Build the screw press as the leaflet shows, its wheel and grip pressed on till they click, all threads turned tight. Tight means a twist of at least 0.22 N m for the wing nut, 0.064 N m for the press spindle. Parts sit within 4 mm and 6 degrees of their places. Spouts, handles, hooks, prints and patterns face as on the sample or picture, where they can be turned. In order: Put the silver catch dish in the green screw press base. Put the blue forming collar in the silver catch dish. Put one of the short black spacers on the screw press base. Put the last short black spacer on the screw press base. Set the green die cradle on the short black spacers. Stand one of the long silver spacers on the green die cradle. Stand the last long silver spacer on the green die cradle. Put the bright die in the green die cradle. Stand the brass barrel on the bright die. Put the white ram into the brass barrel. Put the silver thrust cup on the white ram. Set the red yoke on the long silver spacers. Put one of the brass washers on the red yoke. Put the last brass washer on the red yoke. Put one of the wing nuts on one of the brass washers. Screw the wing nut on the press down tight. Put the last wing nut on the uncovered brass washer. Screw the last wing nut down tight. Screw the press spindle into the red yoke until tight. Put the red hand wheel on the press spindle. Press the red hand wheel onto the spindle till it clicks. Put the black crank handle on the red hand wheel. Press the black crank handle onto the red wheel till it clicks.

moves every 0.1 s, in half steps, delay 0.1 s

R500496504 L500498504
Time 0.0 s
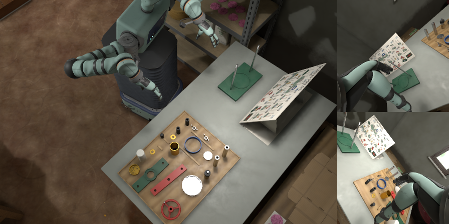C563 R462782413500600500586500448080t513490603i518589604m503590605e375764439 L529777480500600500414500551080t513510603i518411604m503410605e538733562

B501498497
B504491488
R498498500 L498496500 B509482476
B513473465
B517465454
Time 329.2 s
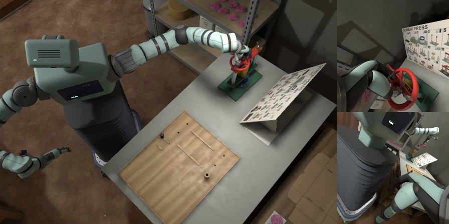C563 R347826355492596526586493551080t513490603i518589604m503590605e266782360 L570779455499600499419498442020t512479604i518446606m503447605e500769486

L557478579502476498500
L546492568500480498500
L533502555500484498500
L521508538502490498500
L512510523502494498500
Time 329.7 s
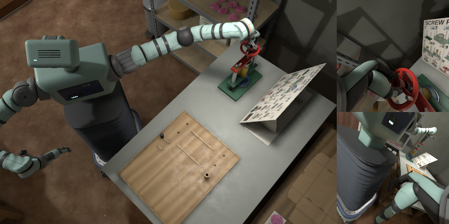C563 R347826355492596526586493551080t513490603i518589604m503590605e266782360 L582777472499600499431499428020t512479604i518446606m503447605e503765479

L505504510500496498500
hold
hold
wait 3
L494496501
hold
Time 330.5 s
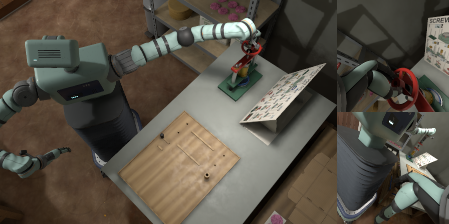C563 R347826355492596526586493551080t513490603i518589604m503590605e266782360 L584778474500600499432499426020t512479604i518446606m503447605e503765479

hold
hold
L496496502500500498500
L494498503500500496500
L494498503501500494500
L494498503
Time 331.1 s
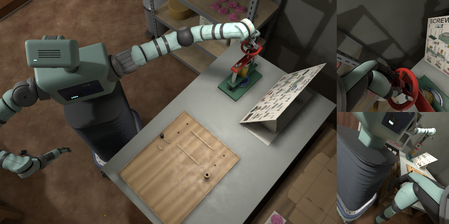C563 R347826355492596526586493551080t513490603i518589604m503590605e266782360 L583778474501600500432501427020t512479604i518446606m503447605e503766480

L496498502498500498500
L496500502
L496504502
L498506502
L498504502
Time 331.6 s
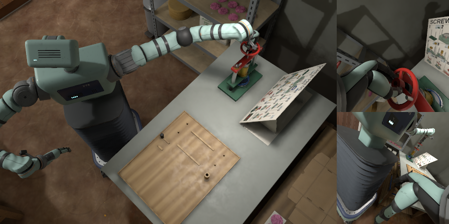C563 R347826355492596526586493551080t513490603i518589604m503590605e266782360 L583780474503600499432502426020t512479604i518446606m503447605e502768482

L498504502
hold
hold
hold
L496498502
L496502502
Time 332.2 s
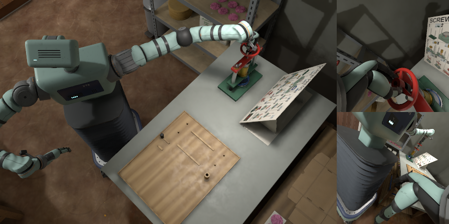C563 R347826355492596526586493551080t513490603i518589604m503590605e266782360 L583782474503600499432502426020t512479604i518446606m503447605e502769482

L496504502
L498506502500500498500
L498504502
L498502500
hold
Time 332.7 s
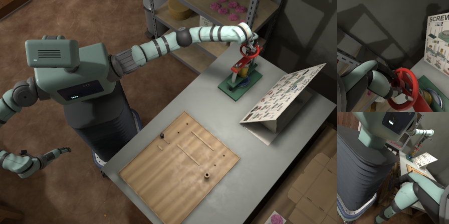C563 R347826355492596526586493551080t513490603i518589604m503590605e266782360 L583784474504600499432502427020t512479604i518446606m503447605e501770483

L496496502t502487497i500511497m500503499
hold
hold
L498496500502500504500t501490498i499508498m500502499
L498496498501500506500t500497499i500503499m500501499
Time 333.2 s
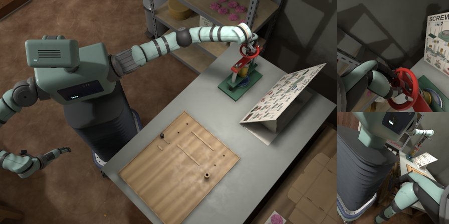C563 R347826355492596526586493551080t513490603i518589604m503590605e266782360 L583784474504600499432502426020t512479604i519446606m503447605e501770484

Lt500501500i500499500m500499500
L496494500500502502500i500499500m500499500
L496494500500512500500t501502500i500498500m500498500
L498496500500526500500t501503500i500498500m500498500
L496496502500540500500t500506500i500494499m500494500
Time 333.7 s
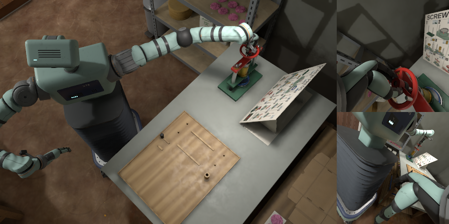C563 R347826355492596526586493551080t513490603i518589604m503590605e266782360 L583784474501600500429501429024t512480604i518443606m503444606e502770483

L496496502500546500500i499492499m501491499
L498496502500540500500t500503500i499494499
L498496502500530500500i499497500m500497500
L498498502500516500500
Li500501500
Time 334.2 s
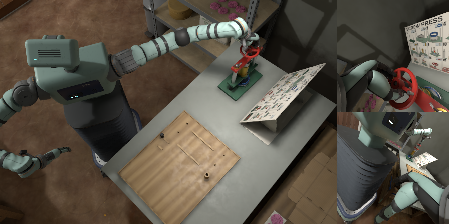C563 R347826356492596526586493551080t513490603i518589604m503590605e266782360 L583784474501600501409501458037t512485604i518436605m504435605e499774487

hold
hold
Lt500495500i500505500m500505500
Li500505500
Lt500495500i500505500m500505500
Lt500496500i500505500m500505500
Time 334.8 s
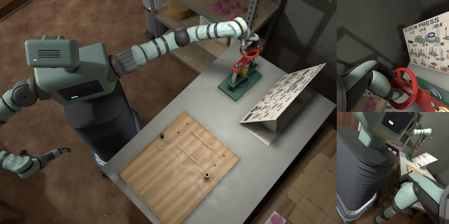C563 R347826355492596526586493551080t513490603i518589604m503590605e266782360 L583784474500600501408501460029t513482604i518440605m503440605e499775487

Lt500496500i500505500m500505500
Lt500496500i500506500m500505500
Lt500498500i500501500m500501500
Lt500496499i500503499m500502499
L496496502t501491498i500506498m500503499
Lt501488497i500509497m501505498
L496496502500508500500
L496496502500520500500t501488497i499509498m501506498
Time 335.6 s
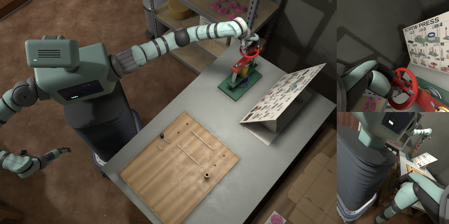C563 R347826355492596526586493551080t513490603i518589604m503590605e266782360 L583784474500600501408501460021t513478604i518444605m503444606e499775487

L496496502500530500500
L496496502500534500500
L496496502500530500500
L498496502500524500500
L498496502500516500500
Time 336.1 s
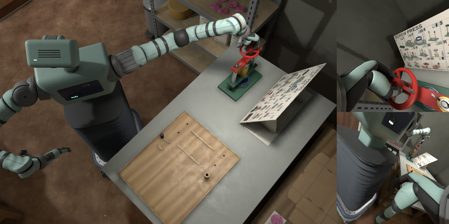C563 R347826355492596526586493551080t513490603i518589604m503590605e266782360 L583784474500600501401500487020t513477604i518445606m504445605e498777489

hold
hold
L496496502500496500500
L498496502500492500500
L498494502500488500500
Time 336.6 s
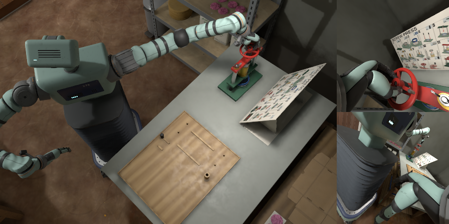C563 R347826355492596526586493551080t513490603i518589604m503590605e266782360 L583784474500600501401500490020t513478604i518445606m504445605e498777489

L498494502500484498500
L498494500500488498500
L498496500500492500500
hold
hold
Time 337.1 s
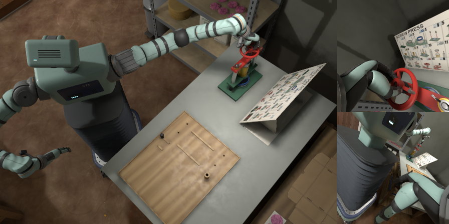C563 R347826355492596526586493551080t513490603i518589604m503590605e266782360 L583784474501600501402501480020t513478604i518445606m504445605e498776488

L496500502
L496506502
L498510502500498500500
L498516502
L500522504
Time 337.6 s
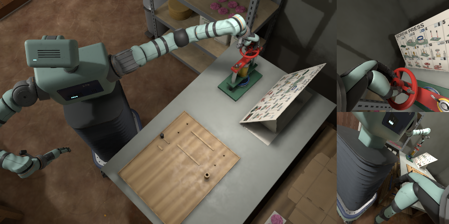C563 R347826355493596526586493551080t513490603i518589604m503590605e266782360 L583785474501600501402501479020t513477604i518445606m504445605e498777489

L500528504
L500532504
L502534504
L504536504
hold
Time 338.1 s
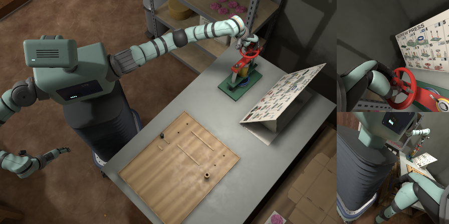C563 R346826355493596526586493551080t513490603i518589604m503590605e266782360 L582785473503600501402503479019t513476604i517444605m504443605e498778489

hold
L503528506
L503520506
L504510504
L502500504e500488504
L500494504
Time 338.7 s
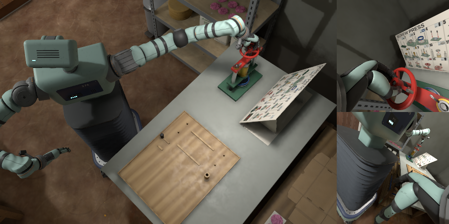C563 R346826355493596526586493551080t513490603i518589604m503590605e266782360 L583785473502600501402502479019t513476604i517444605m504444605e498778489

L498490504
L498490502m500505499
hold
hold
hold
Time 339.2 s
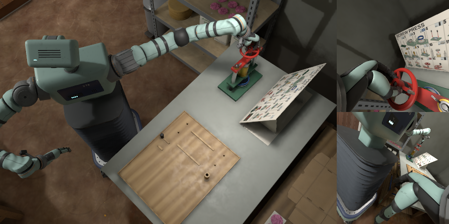C563 R347826355492596526586493551080t513490603i518589604m503590605e266782360 L583785474500600501402501479020t513478605i518446606m504445606e498776489

L496492502
L496490502t501487496i500507498m500504498
L496488502
hold
L496488502
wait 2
L496488502t500492498i499504499m500503499
Lt500499500i500501500m500501500
L496488502t500501500i500499500m500499500
L496488504t500502500i500498500m500498500
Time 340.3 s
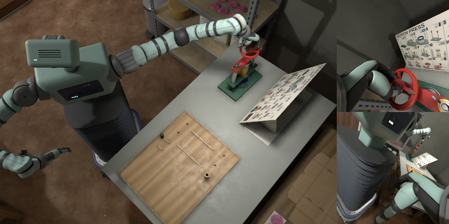C563 R347826355492596526586493551080t513490603i518589604m503590605e266782360 L583784474501600501402501479021t513479605i518445606m503444606e498775489

L496480504t500502500i500498500m500498500
L494472499500502500500t500503500i500497500m500497500
L485468485500512500500t500507500i500492500m500493500
L473470468500522500500t500507500i500491500m500492500
L464480455500530500500
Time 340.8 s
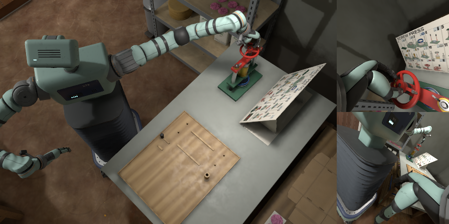C563 R347826355492596526586493551080t513490603i518589604m503590605e266782360 L581778472501600501402501483028t513482605i518441606m503440606e499773488

L458492448500534500500m500497499
L455500446500536500500
L455502444498538502500
L457502446498538502500
L457500446500538502500
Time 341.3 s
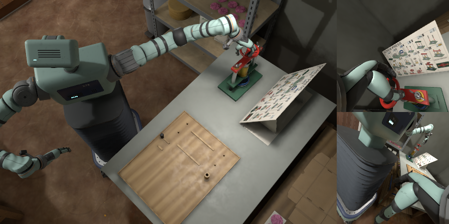C563 R347826355492596526586493551080t513490603i518589604m503590605e266782360 L571777458501600501401501514040t513487605i518434606m503434605e497778491

L457502446500538502500
L457502446498538502500
L457502446498538502500
L458504448498538502500
L458504448500538502500
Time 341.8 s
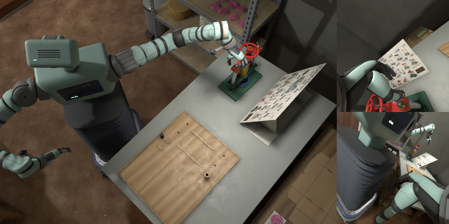C563 R347826355492596526586493551080t513490603i518589604m503590605e266782360 L558778441501600501414501551040t513487605i518434606m503434605e496781491

L456504450500538502500
L454506450498538500500e505512488
L454506452498538500500e505516486
L454506454500538502500e505510488
L454510456500538502500e505510488
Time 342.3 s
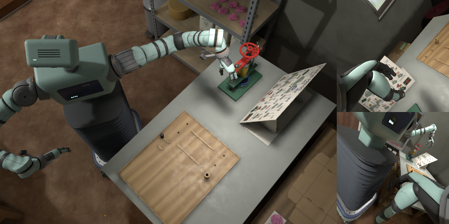C563 R347826355492596526586493551080t513490603i518589604m503590605e266782360 L548780429502600501435501576040t513487605i518434606m503434605e497783489

L451510458498538502500e505514486
L451510460498538502500
L451510460500538502500
L451512462500536502500
L451514466500536502500
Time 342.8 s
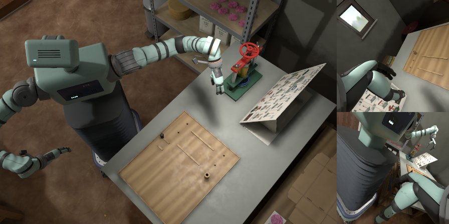C563 R347826355492596526586493551080t513490603i518589604m503590605e266782360 L535783416501600501466500594040t513487605i518434606m503434605e498786485

L451514468500538500500
L450516470498538500500
L450516472498538502500e506514480
L450518474500536502500e506516480
L448520473500536502500
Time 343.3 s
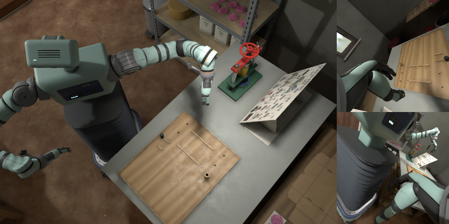C563 R347826355492596526586493551080t513490603i518589604m503590605e266782360 L522788407501600500501500600040t513487605i518434606m503434605e499789482

L450520476500536502500
L450520480500538500500
L450524480500538500500
L452526480500536502500
L451526482500536502500e504516476
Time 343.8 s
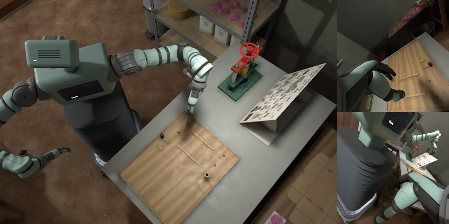C563 R347826355492596526586493551080t513490603i518589604m503590605e266782360 L508795400501600501536499593040t513487605i518434606m503434605e501792478

L451526484500538500500e502522478
L455528486500538500500
L455530486500536502500
L457532488500536502500
L457534488500536500500
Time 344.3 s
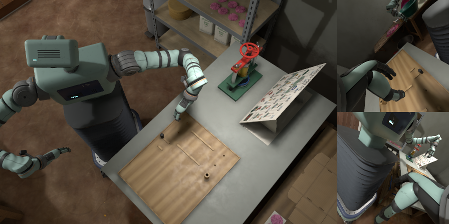C563 R347826355492596526586493551080t513490603i518589604m503590605e266782360 L495804395501600501566499575040t513487605i518434606m503434605e501796472

L457534490498536500500
L459536492500538500500e498526472
L462538495500538500500
L462538495500536502500
L462538495500536502500
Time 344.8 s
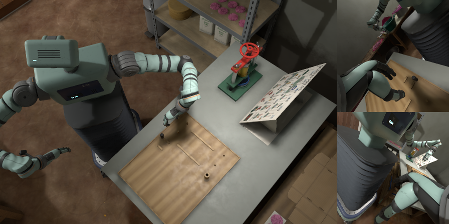C563 R347826355492596526586493551080t513490603i518589604m503590605e266782360 L484815392501600501588499547040t513487605i518434606m503434605e501802465

L466540495500536500500
L468542495500536500500
L470544497500538500500e490528471
L472544498500538500500
L476544498500536500500
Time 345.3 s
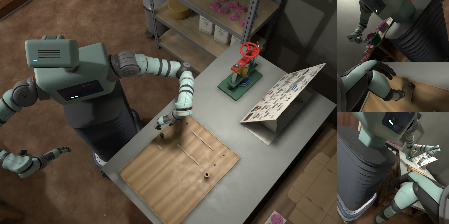C563 R347826355492596526586493551080t513490603i518589604m503590605e266782360 L474828390501600501600499509040t513487605i518434606m503434605e499809456

L482546498498534500500
L484544499498534500500
L490538501500530500500
L494530501500522500500
L496520502500514500500
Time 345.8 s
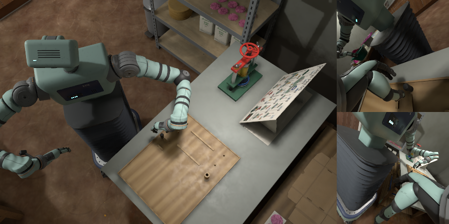C563 R347826355492596526586493551080t513490603i518589604m503590605e266782360 L470840389501600500598500481040t513487605i518434606m503434605e497813452

L498510502500510500500e505494494
hold
hold
hold
hold
hold
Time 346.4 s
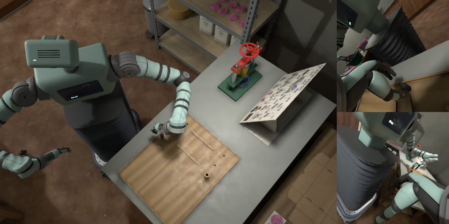C563 R347826355492596526586493551080t513490603i518589604m503590605e266782360 L470843389500600501596500473040t513487605i518434606m503434605e498813450

L502500502
L504502500
hold
L500498502
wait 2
L498506502t500499500i499502499m500501500
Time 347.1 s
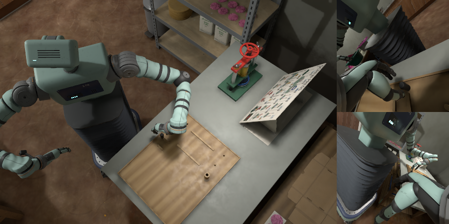C563 R347826355492596526586493551080t513490603i518589604m503590605e266782360 L470844389500600501596500473040t513487605i518434606m503434605e498813451

L496516504t500494499i499504499
L496528504t500497500m500502500
L498534504i500501500m500501500
L498528504t500494500i500504500m500502500
L498516502498500500500t499500500i500500501m500500501
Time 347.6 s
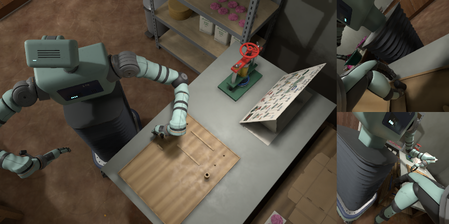C563 R347826355492596526586493551080t513490603i518589604m503590605e266782360 L469851390500600501596500473033t513483604i517438605m503436605e494818452

L500506502t500495499i500503500m500502500
Lt500502500i500499500m500502500
hold
hold
Lt500496500i500505500m500505500
Li500505500
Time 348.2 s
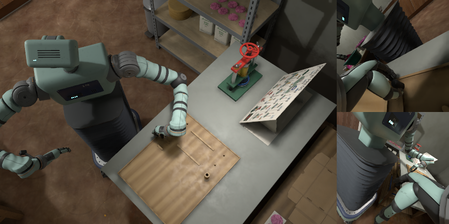C563 R347826355492596526586493551080t513490603i518589604m503590605e266782360 L470853390500600500596500473031t513483604i517438605m503438605e493818452

Lm500505500
Lt500496500i500505500m500505500
Lt500497500i500505500m500505500
Lt500497500m500505500
Lt500497500i500505500m500505500
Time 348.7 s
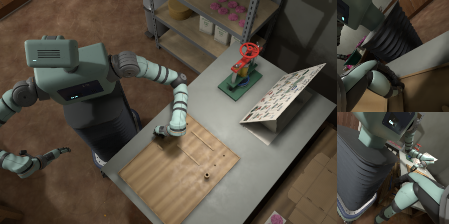C563 R347826355492596526586493551080t513490603i518589604m503590605e266782360 L470853390500600500596500473017t513477604i517446605m503446605e493818452

Lt500501500i500505500m500505500
Lt499500500i500502500m500501500
Lt500494499i500502499m500501499
Lt501488497i500503498m500501499
Lt501485496i500506498m500503498
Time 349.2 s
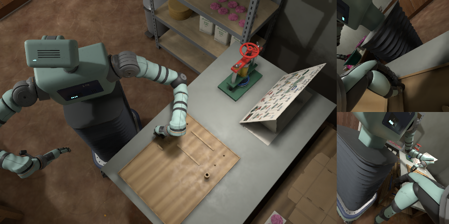C563 R347826355492596526586493551080t513490603i518589604m503590605e266782360 L470853390500600500596500473015t513477605i518449605m503449605e493818452

L500494500t501490497i500505498
L500488500t500492498m500504498
L502476504500498500500
L505462506500492500500
L515456511500484500500e513480517
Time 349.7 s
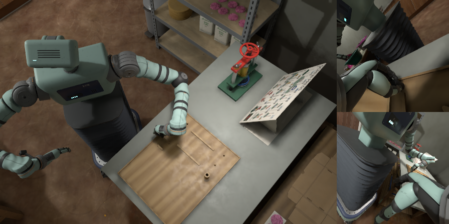C563 R347826355492596526586493551080t513490603i518589604m503590605e266782360 L470848390500600500597500475013t513475604i518449605m503449605e496815453

L528454521500474500500
L538456527500466500500
L542456530500464500500t501490497i499506498
L544456530500464500500t501489497i499507498m501505499
L544456530500464500500t501488497i499508498e500478546
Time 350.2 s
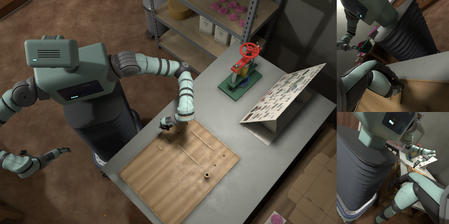C563 R347826355493596526586493551080t513490603i518589604m503590605e266782360 L479837396500600500600500502013t513475604i518449605m503449605e498810462

L544456530500462500500
L544456530502462500500m500505498
L544456530502464500500
L546456530500464500500
L546454530500464500500
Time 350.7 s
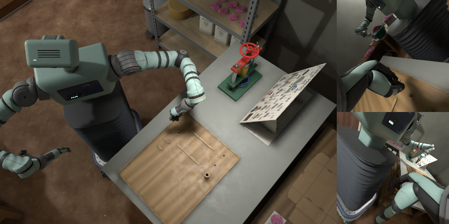C563 R347826355493596526586493551080t513490603i518589604m503590605e266782360 L492825404500600500593500537013t513475604i517449605m503449606e497802476

L546454530500464500500e493480532
L546454530500464498500e492484527
L546454530500464498500
L545454532502464500500
L547452532502462500500
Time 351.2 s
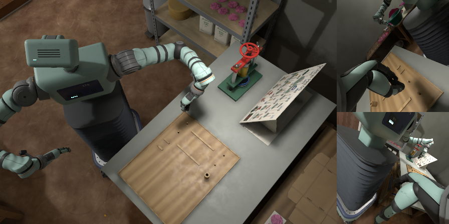C563 R347826355492596526586493551080t513490603i518589604m503590605e266781360 L505813412500600500574500567013t513475604i517449605m503449605e495797485

L547452532500462500500
L547452532500464500500
L547452532500464498500
L549450532500464498500e499478512
L549450532500464500500e499476512
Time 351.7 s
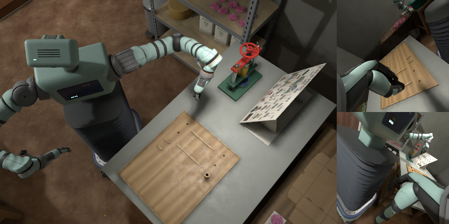C563 R347826355492596526586493551080t513490603i518589604m503590605e266782360 L518800420500600500546500589013t513475604i517449605m503449605e493789492

L549452534500464500500e499478510
L549452536502462498500
L551452539502462498500
L551452539500464500500
L553454541500464500500
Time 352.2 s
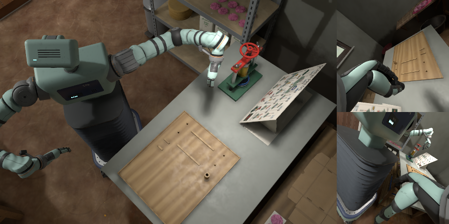C563 R347826355492596526586493551080t513490603i518589604m503590605e266782360 L533787430500600500512500599013t513475604i517449605m503449605e493782495

L552454543500462498500
L552454545500462498500
L554456547500464498500
L554456549502464498500
L556458551502462498500
